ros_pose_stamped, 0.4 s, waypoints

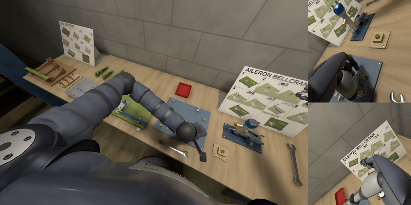R 462 -384 359, 58 69 -43, 63 -72 -29, 96, tips 15 -12 123, 21 106 124, 4 106 125, -13 107 122, -28 104 102. L 333 -148 32, 1 0 -100, -63 78 -1, 13, tips 18 -27 106, 18 -67 108, 6 -43 74, -10 -40 66, -22 -39 59. Base. Head 17 56. Camera 118 20 613, 54 16 -83, 29 -96 0
right_pose: {position: {x: 0.4616, y: -0.3843, z: 0.3585}, orientation: {x: -0.815, y: -0.225, z: -0.440, w: 0.301}}
right_gripper: {position: 0.0960}
right_thumb: {thumb_x: 0.0149, thumb_y: -0.0120, thumb_z: 0.1231}
right_index: {index_x: 0.0211, index_y: 0.1056, index_z: 0.1242}
right_middle: {middle_x: 0.0039, middle_y: 0.1063, middle_z: 0.1253}
right_ring: {ring_x: -0.0125, ring_y: 0.1067, ring_z: 0.1216}
right_little: {little_x: -0.0281, little_y: 0.1044, little_z: 0.1022}
left_pose: {position: {x: 0.3333, y: -0.1477, z: 0.0324}, orientation: {x: -0.333, y: 0.943, z: -0.003, w: 0.002}}
left_gripper: {position: 0.0127}
left_thumb: {thumb_x: 0.0176, thumb_y: -0.0273, thumb_z: 0.1063}
left_index: {index_x: 0.0175, index_y: -0.0667, index_z: 0.1078}
left_middle: {middle_x: 0.0065, middle_y: -0.0432, middle_z: 0.0738}
left_ring: {ring_x: -0.0099, ring_y: -0.0401, ring_z: 0.0658}
left_little: {little_x: -0.0216, little_y: -0.0388, little_z: 0.0593}
base: {forward: 0.0000, left: 0.0000, turn_left: 0.000}
head: {pan: 0.293, tilt: 0.972}

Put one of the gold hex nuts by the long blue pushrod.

right_pose: {position: {x: 0.4617, y: -0.3842, z: 0.3586}, orientation: {x: -0.815, y: -0.225, z: -0.440, w: 0.301}}
left_pose: {position: {x: 0.3337, y: -0.1469, z: -0.0049}, orientation: {x: -0.337, y: 0.942, z: 0.001, w: -0.003}}
left_gripper: {position: 0.0130}
left_thumb: {thumb_x: 0.0176, thumb_y: -0.0270, thumb_z: 0.1068}
left_index: {index_x: 0.0175, index_y: -0.0666, index_z: 0.1079}
left_middle: {middle_x: 0.0065, middle_y: -0.0439, middle_z: 0.0730}
left_ring: {ring_x: -0.0099, ring_y: -0.0401, ring_z: 0.0656}
left_little: {little_x: -0.0211, little_y: -0.0387, little_z: 0.0596}
base: {forward: 0.0002, left: 0.0000, turn_left: 0.000}
